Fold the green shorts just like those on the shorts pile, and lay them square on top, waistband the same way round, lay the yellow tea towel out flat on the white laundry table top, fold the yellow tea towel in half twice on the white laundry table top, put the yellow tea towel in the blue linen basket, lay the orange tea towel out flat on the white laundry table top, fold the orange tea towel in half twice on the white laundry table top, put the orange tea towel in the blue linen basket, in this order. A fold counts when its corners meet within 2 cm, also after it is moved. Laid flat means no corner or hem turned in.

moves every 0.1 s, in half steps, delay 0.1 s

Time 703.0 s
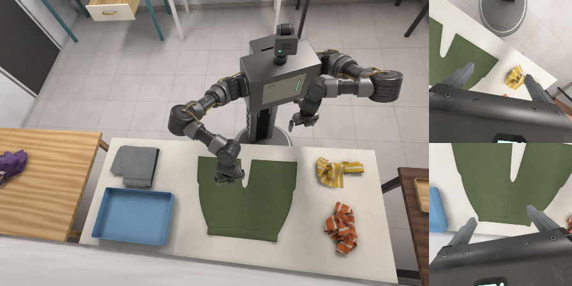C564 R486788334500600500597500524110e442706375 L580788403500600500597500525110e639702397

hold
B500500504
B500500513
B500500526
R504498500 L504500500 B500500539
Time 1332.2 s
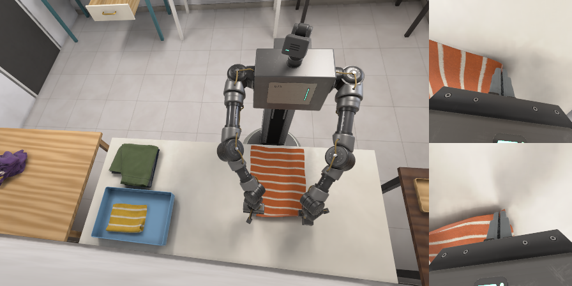C564 R515862304501599483401503510002e491760362 L582862301500600501489501401002e608763349

R502518496498500504500 L499520494
R500516498 L500516496
R500510498 L500510498
R498506498 L500508500
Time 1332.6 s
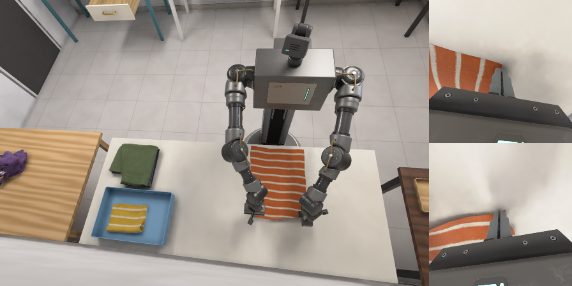C564 R514866303498598483401500510002e494763362 L582865299500600500489500401002e605767350

hold
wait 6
R500502498
hold
R500504500
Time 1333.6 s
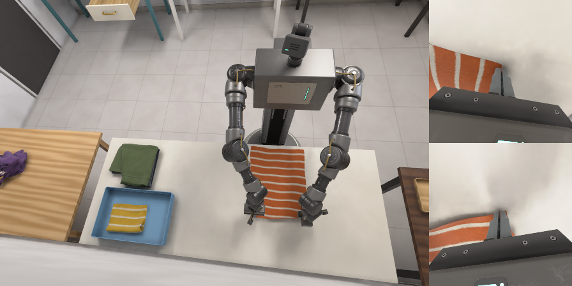C564 R514866303498598482401500510002e494763362 L582865299500600500489500401002e605767351

hold
hold
R500502498502500500511
R496502498
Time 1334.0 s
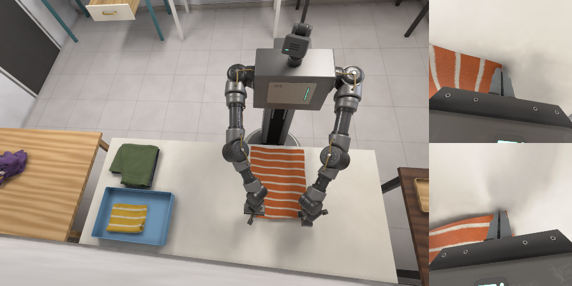C564 R514866303498599483401500510006e494763362 L582865299500600500489500401002e605767351

R490502501500500500514
R488500501
R490500499500500500507
R494500499
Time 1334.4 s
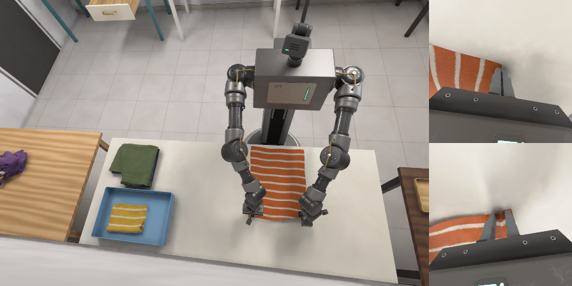C564 R512867303498599483401500510027e493763362 L582865299500600500489500401002e605767351

R494502499500500500507
R492502501
R492504501500500500507
R490504499
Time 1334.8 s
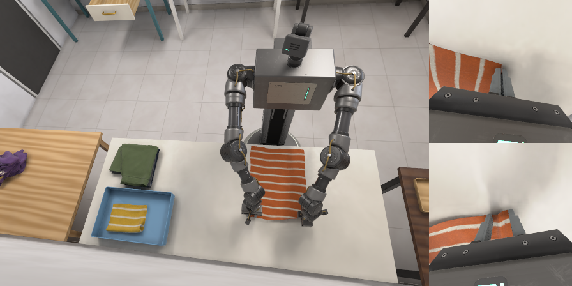C564 R511867304498599483401500510041e491763362 L582865299500600500489500401002e605767351

R490504499500500500507
R490504499
R492504501
hold
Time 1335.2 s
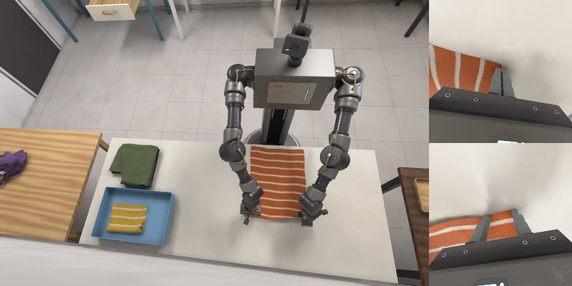C564 R509867304498598483401500510048e490763363 L582865299500600500489500401002e605767351

hold
hold
L500506498500500500510
L500506496500500500514
L501508494
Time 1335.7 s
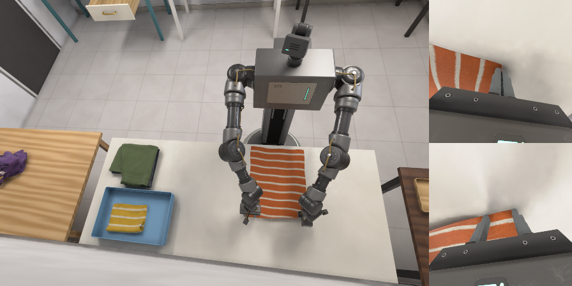C564 R509867304498598483401500510048e490763363 L582866299500600500489500401010e604768351

L499504488500500498509
L499502488
L497500490500500500505
L499498490
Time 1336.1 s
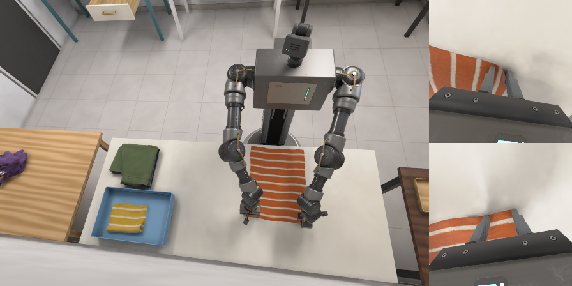C564 R509867304498599483401500510048e490763363 L582867297500600500489500401030e599771354

L499500492
hold
L500500498
hold
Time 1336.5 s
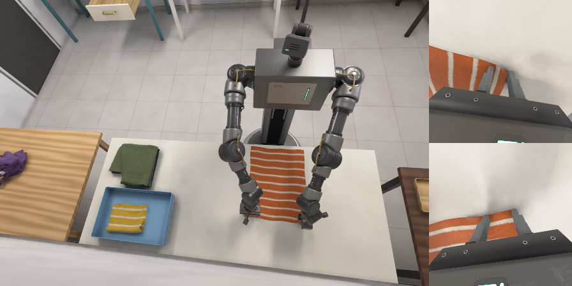C564 R509867304498599483401500510048e490763363 L582866296500600500489500401030e598772355

hold
R500486500 L500484496500500500510
R500468500502500498497 L502470498
R497458506501500492500 L511464509501504506500e563446462
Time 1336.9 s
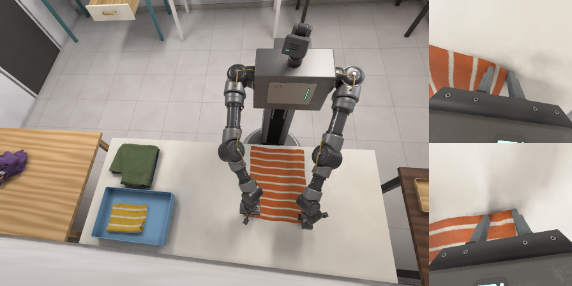C564 R509864304499599483401501510046e488760362 L582863295500600500489500401040e599769353

R494462517503500488500 L514466523501510510500e606440455
R494462519505500485500 L516458522499512512500e619448462
R495466527506500483500 L517462534499516514500e624462478
R490466541506500479500 L523466550500518518500
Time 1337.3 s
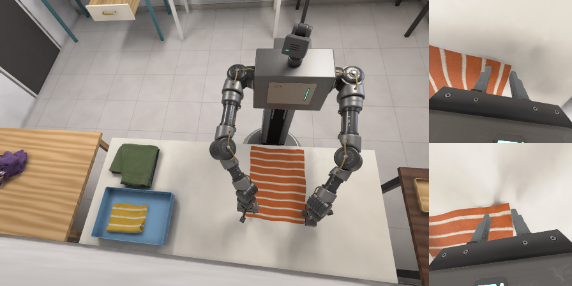C564 R507856308509599486401510510045e476754363 L585856301492600500481498402040e623759345

R491472551506498477497 L520472562498522518500
R493480555504498480500 L513480565496524517500
R498486559502498484500 L509486565496526517500
R500490558503498486500 L508492563496528517500
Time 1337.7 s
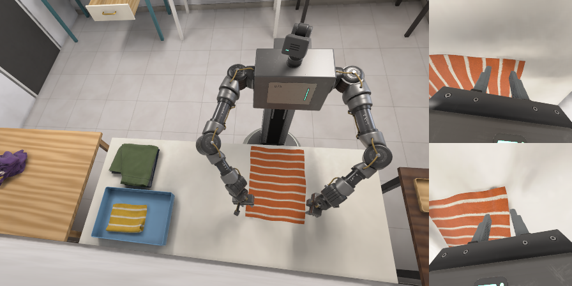C564 R506851319523597489403524510042e459751369 L588851313480598499465492407040e647755346

R502490558503498486500 L508492560493528515500
R502492562504498483500 L506494560493526515500
R502492564504498483500 L506492560493526515500
R501494568502498484500 L506494562493526515500e556500521
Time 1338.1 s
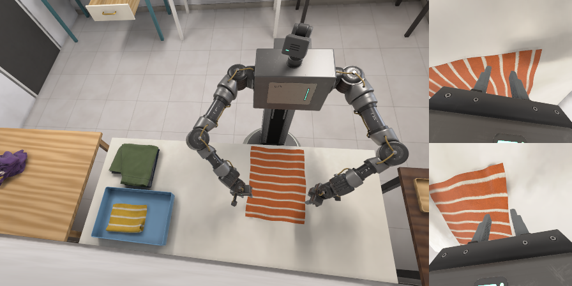C564 R506850332533594491406534509042e447751377 L590849326469595499449483416040e661756350

R503494568502500484497 L506494560493526515500
R505494566503500486500e455504537 L506496560493526515500
R507496566503498486500e459506536 L506496560493528515500
R507498566503498486500e458510540 L506498560494528517500
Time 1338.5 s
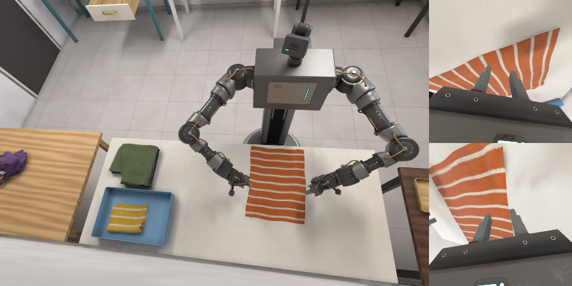C564 R507848346543590492411544509039e437752385 L591848339460591501436472429040e672756355

R507500566502498484500e458512542 L506500558494526517500
R507498566502498484500e462512542 L504498558493526515500
R507498566503498486500 L504500560489526513500
R508500563501500488500 L504502562487524513500
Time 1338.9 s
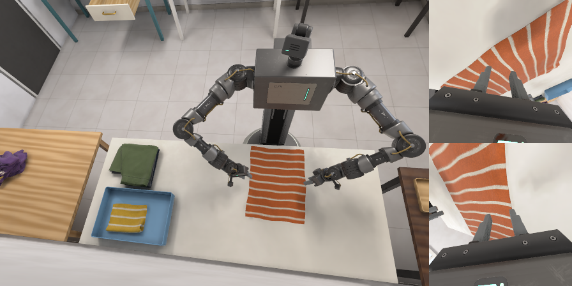C564 R509848360553585494416553509039e429755394 L592848351450587504427461444040e681759360

R510504563499500490500 L504504562485524514497
R510504563499500490500 L502504560483522514500
R510506561499500490497 L500506560483522514500
R510508563501500488500 L500508562483524514500
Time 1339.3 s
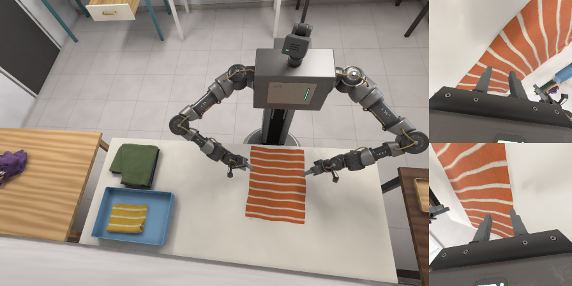C564 R511849373559581494420559509039e423759402 L592849364443582503423448462037e688764367

R510510563501500488500 L500510562483524514500e525522530
R510510563499500490500 L500512562483522514500
R512512563499500490500e485520536 L498512562483522514500
R512514561499500490500e487522535 L498514562483522512500
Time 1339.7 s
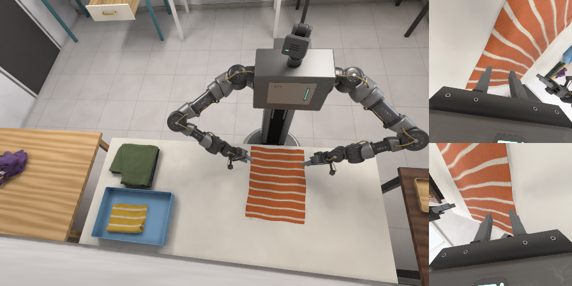C564 R513851386565576493425565509036e420764410 L592851377436577504424437482037e693769374

R514516563499500490500e489524535 L496516563483524512500
R514516563499500490500 L496516563483524514500
R512514555499500490500 L495514555485520512500
R508512543499500492500 L498514544489516509500
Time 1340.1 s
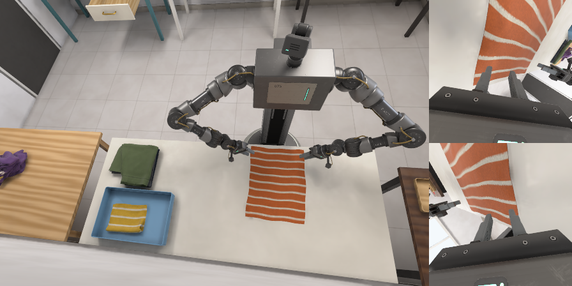C564 R516854399570571493429570508036e418769418 L592855390430571506429430502037e696776381

R507508527 L499508528493510507500
hold
hold
R500500500
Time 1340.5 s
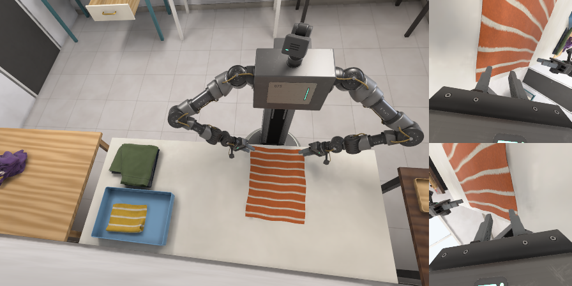C564 R517855402571570493431572508036e417771420 L591856393428569507431428507037e697778383

L500500500
hold
hold
hold
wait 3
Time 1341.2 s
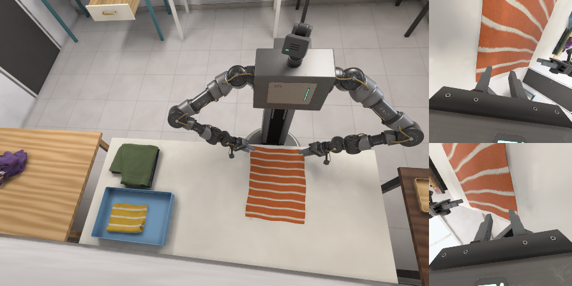C564 R517855402571570493431572508036e417771420 L591856393428569507431428507037e697778383

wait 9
R516512498 L494512501
R530522499498500498500 L488524501
R538528498 L484530500502502500500
R534528497 L486526499
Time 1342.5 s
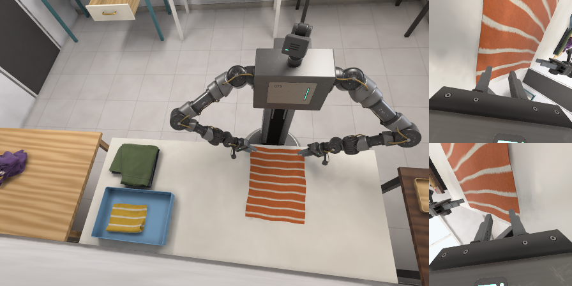C564 R522859402572569492431572507036e420776417 L589860393428569508431428507037e695781382

R522518498 L492516501
hold
hold
R500498502500498500500
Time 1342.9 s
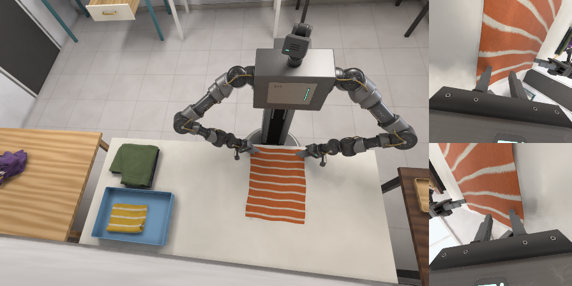C564 R525862402572569492431572507036e423779415 L588862393428569508431428507037e693783381

L500500500
R500500500
hold
R500502500 L500502500
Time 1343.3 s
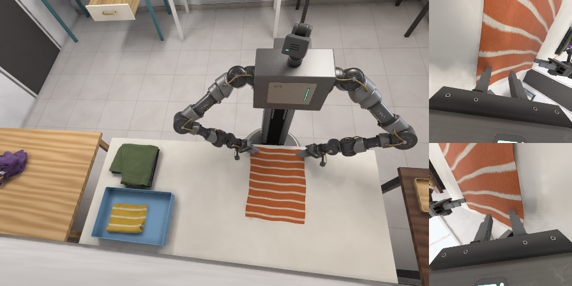C564 R525862402572569493431572507036e423779415 L588862393428569508431428507037e693783381

R500502500
R500504500 L500504500
R500506500500502500500 L500506500
R500508500 L500506500
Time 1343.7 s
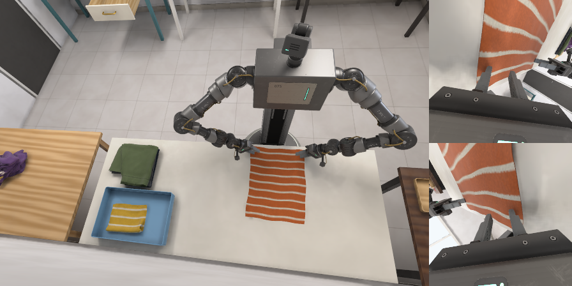C564 R525862402572569492431572507036e423779415 L588862393428569508431428507037e693783381

R500500500500500500500 L500500500
hold
R500500500
hold
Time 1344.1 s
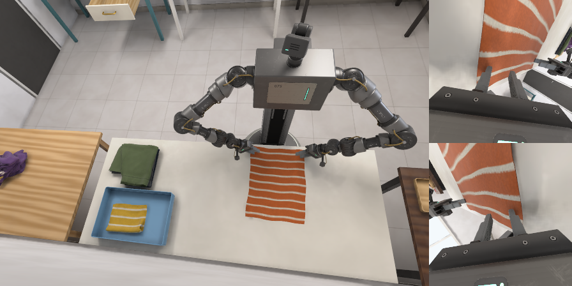C564 R525862402572569492431572507036e423779415 L588862393428569508431428507037e693783381

hold
hold
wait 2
R502502500
hold
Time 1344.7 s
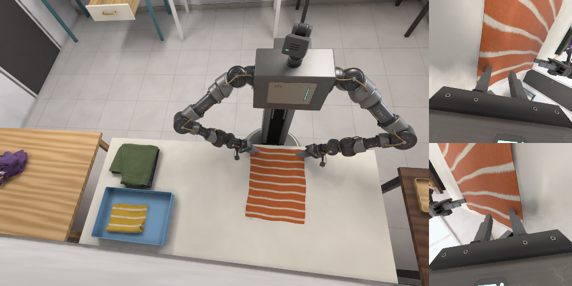C564 R525862402572569492431572507036e423779415 L588862393428569508431428507037e693783381

L500502500
hold
R502502502 L498502502
R501502506 L499502506
R501502510 L501502512
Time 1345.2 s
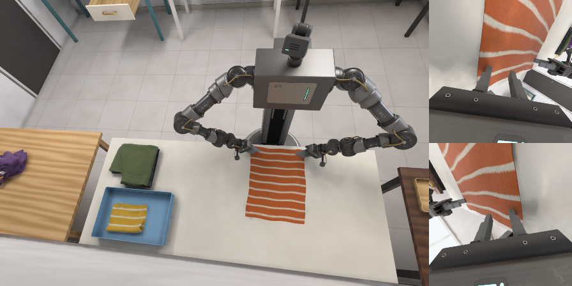C564 R525862402572569492431572507036e423779415 L588862394428569508431428507037e693783382

R501502512 L501502514
R501502512 L501502514
R499502510 L501502514
R499504510 L501502514
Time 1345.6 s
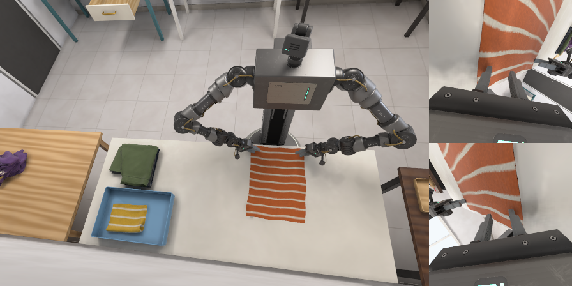C564 R525862404572569492431572507036e423780417 L588862396428569508431428507037e694784383

R501504512 L501502514
R501504514 L501502514
R499502512 L501502514
R499502512 L501502514
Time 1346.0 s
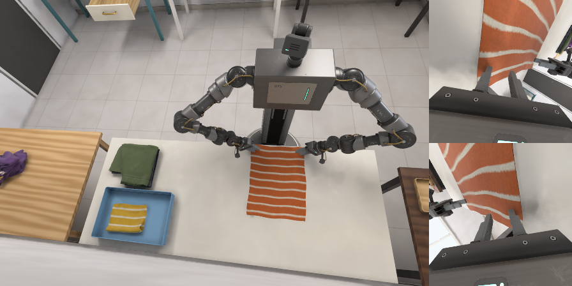C564 R526862406572569492431573507036e422780418 L589862398428569508431428507037e694785384

R499504512 L501502514
R499504512 L501502514
R499504512 L501502514
R499504512 L499502514
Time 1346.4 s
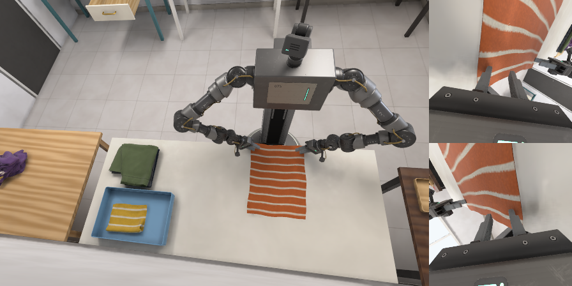C564 R526862408572569492432573507036e422781419 L589862401428569508431428507037e695786386

R499504512 L499502514
R499504510 L501502514
hold
R500504504
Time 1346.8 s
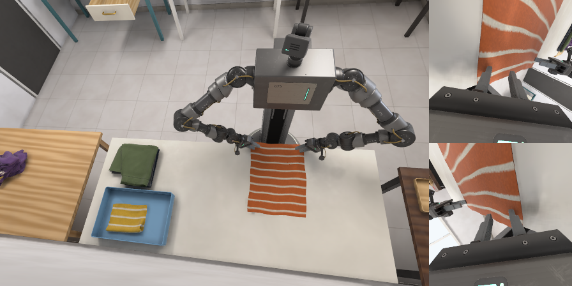C564 R526862410572569492431573507035e422781420 L589862404428569508431428507037e695786387

hold
hold
R496500502 L504498504
R493496507502500502500 L509494505
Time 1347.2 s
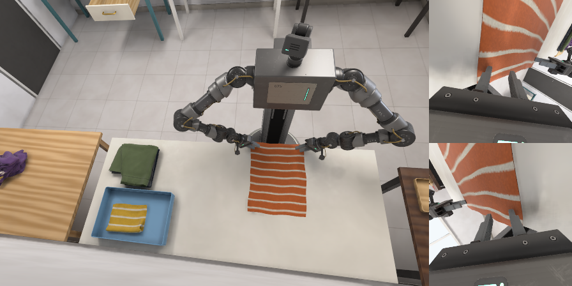C564 R525862411572569492431572507036e421781421 L589862404428569508431428507037e696786387

R487490511 L515490509500498500500
R483488514 L519488512
R480492518 L524492516
R480496520 L526498516
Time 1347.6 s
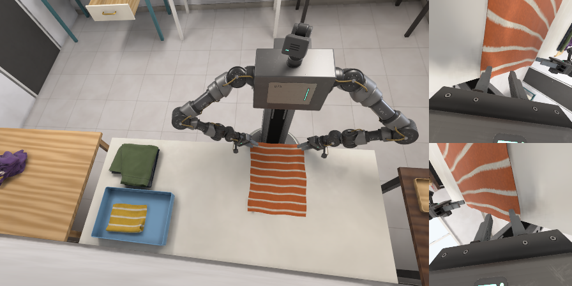C564 R522860414571570493431572507036e419779424 L593860406429570507431428507037e700784390

R480500522 L526500518
R480500522 L524500518
R480500522 L524500518
R482500524 L522500520
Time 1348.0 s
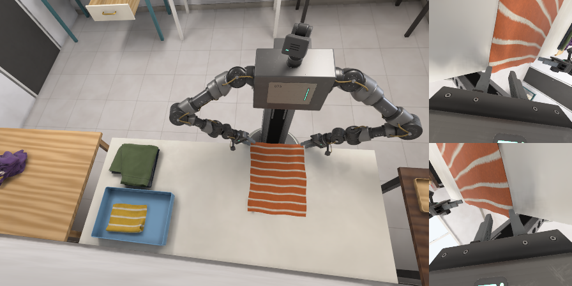C564 R518860418571570493431572507036e416776429 L599860410428569507431428507037e704782395

R486502525 L518502522
R492504525 L514506523
R502512520 L504514520
R509520513 L495522515
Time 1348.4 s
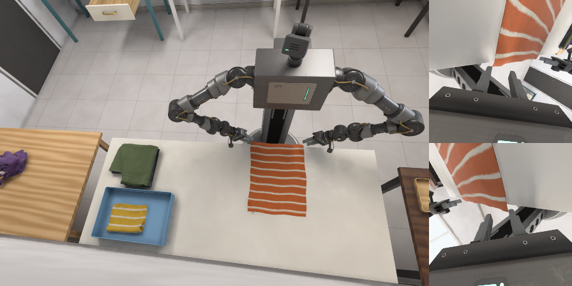C564 R516861423571570493431572507036e415776433 L601861414428569507431428507037e706782399

R515524507 L487524507
R516524500 L484524506
R520522498 L482524502
R520520496 L480520502
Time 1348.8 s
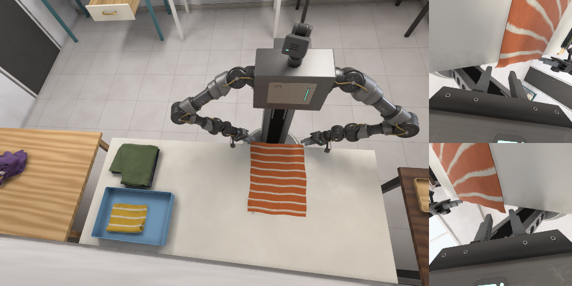C564 R520866424572569493431572507036e418782431 L598867416428569507431428507037e702787398

R518514496 L482516500
R512510497e510512483 L486510497e485512487
R506506499
L498502500
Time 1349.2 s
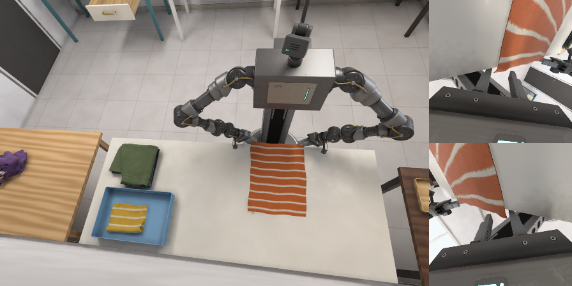C564 R523869423572570493431572507036e420785428 L595869415428569507431428507037e699790396

hold
hold
hold
R500500498 L500500498
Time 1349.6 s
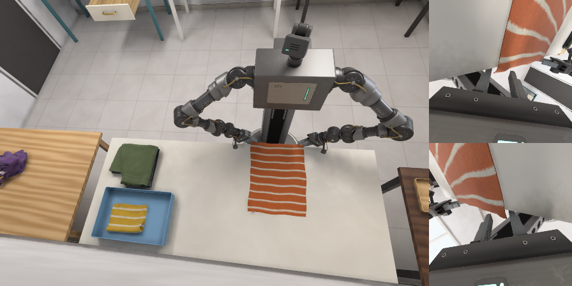C564 R523869423572570493431572507036e420785428 L595869416428569507431428507037e699790396

R500500496 L500500496
R501498494 L499498494
R501498494 L499498494
R499498494 L499498494
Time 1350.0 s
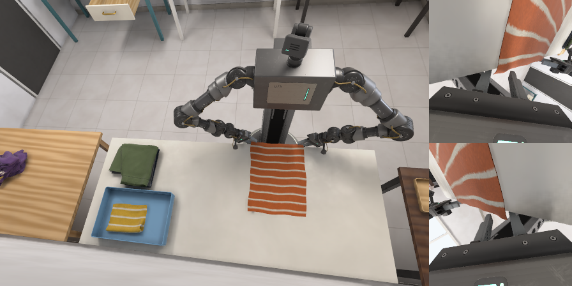C564 R523868422572570493431572507036e420785428 L595869415428569507431428507037e699790396

R499498494 L501500492
R499498494
L500500496
R500500498
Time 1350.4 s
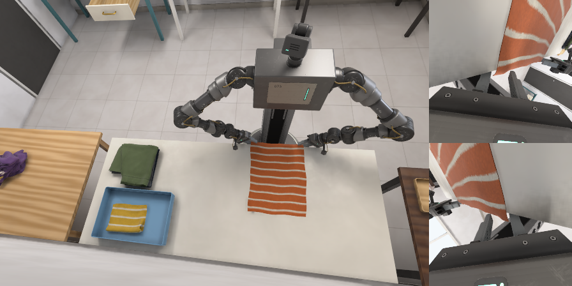C564 R523868421572570493431572507036e420784427 L595869414428569508431428507037e699790395

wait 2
R500498498500500502494 L502498496498500500493
R500498498500500502488 L502496496498500500487
R500498498
R498498498500500500489 L500496498500500500494
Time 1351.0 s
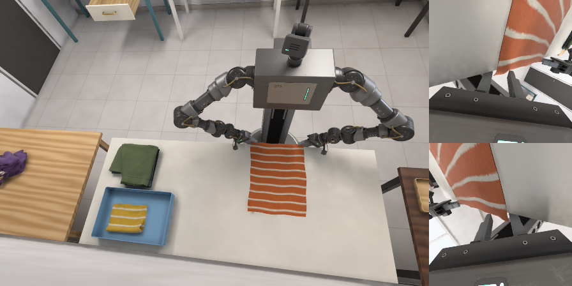C564 R523868421571570493430571508024e420784427 L596868414428569507431428507024e700789396

R498498500 L500496498
R498498500500500500494 L500494498500502500494
R498498500 L502496500
hold
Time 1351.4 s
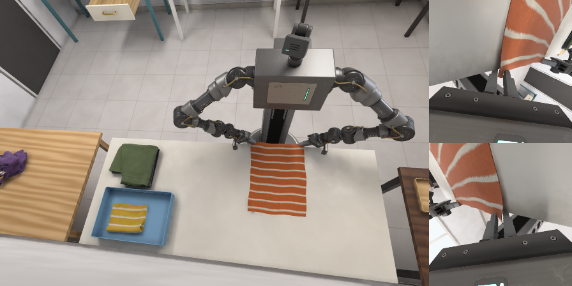C564 R522867421571570493430571508012e420783427 L596868414429569508431428507013e700789395

R500498500 L502498500
hold
R500500500500500500494 L500498500498498500493
R500500500500500500494 L500500500498498500493
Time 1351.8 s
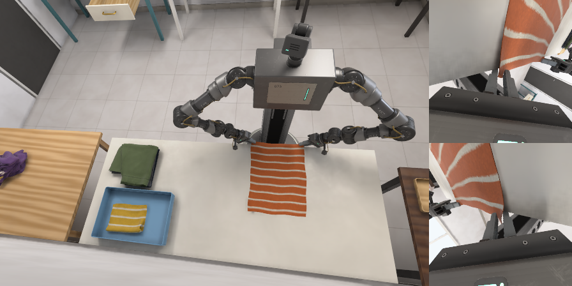C564 R522867421571570493430571508006e420783427 L596868414428569508431428507006e700789395

R500500500500500500495 L500500500500500498500
hold
hold
hold
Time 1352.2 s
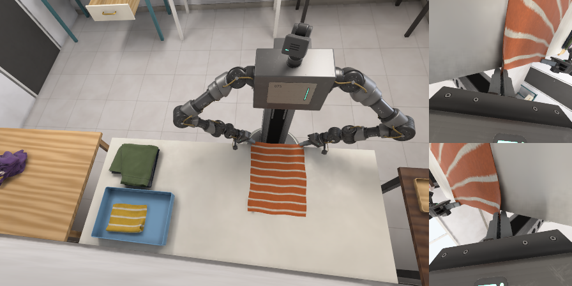C564 R523867421571570493431572507002e420783427 L596867414429570507431428507004e700789395

hold
R496506502500500502500
hold
hold
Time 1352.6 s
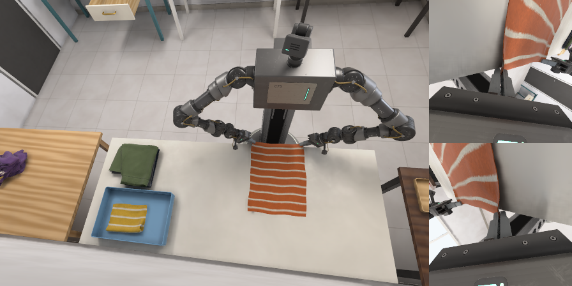C564 R523866421572569493431572507002e420783428 L596867414429570507431428507004e700789395

hold
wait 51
L500496500
L498492500
hold
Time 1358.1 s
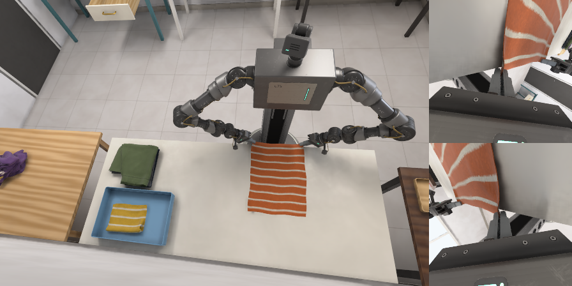C564 R523866421572569492431572507002e420783428 L596867414429570507431428507003e700788395

L500498500500500500495
R496506500
hold
hold
hold
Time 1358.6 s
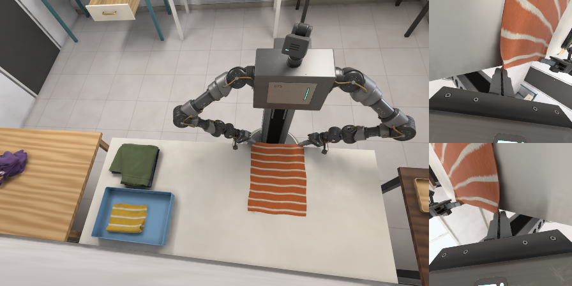C564 R523866421572569493431572507002e420783428 L595866414428569507431428507002e700788395

hold
R496496498504504502500 L498492496502498500500
R498484496508508501500 L497480494506494501500
R499472488512512497500 L497470488514488503500
R500464480517516492500 L496464480520484504500
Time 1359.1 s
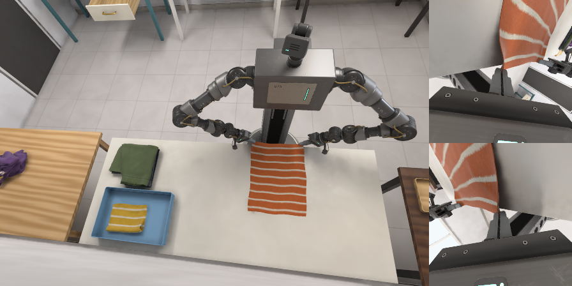C564 R522863420572569492432572514002e419781428 L595863413427568508431427501002e701786395

R499464472521520492500 L495464472523482506500
R497466466523520492500 L497466466525480506500
R494468462523520490500 L496468462525478506500
R496470460523522490500 L496470460524478504500
